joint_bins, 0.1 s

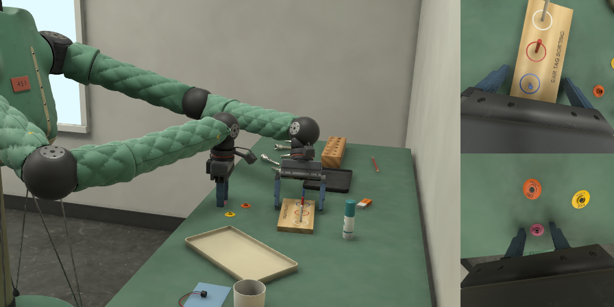R joints 70 30 -77 96 72 -94 58, 798 -48 832, 0 0 -100, 9 -100 0, 48. L joints 71 15 -69 57 88 -71 -50, 1014 -37 839, 5 -50 -86, -100 -10 0, 110. Torso joints 635. Camera 1202 -1436 1391, -26 92 -28, 96 27 2

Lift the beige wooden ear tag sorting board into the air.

128 128 128 128 128 128 128 111 128 128 128 128 128 128 128 255 128
